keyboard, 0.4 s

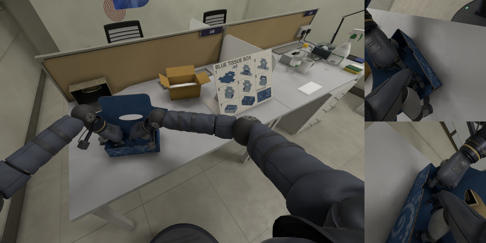R -196 591 409, 0 98 22, -100 -1 3, 48, tips 11 4 124, 14 90 126, 7 44 73, -10 40 65, -21 39 58. L -331 579 374, -44 90 7, -89 -42 -18, 10, tips 17 -29 106, 18 -63 107, 6 -44 67, -10 -41 60, -21 -41 54. Base. Head -12 48. Camera 607, 0 74 67, 100 0 0

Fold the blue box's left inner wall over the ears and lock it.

R> z4 L> a1 x10 thumb 2 -13 -6 index 2 10 -6 middle 0 -1 -3 ring 0 -1 -2 little -1 -1 -2
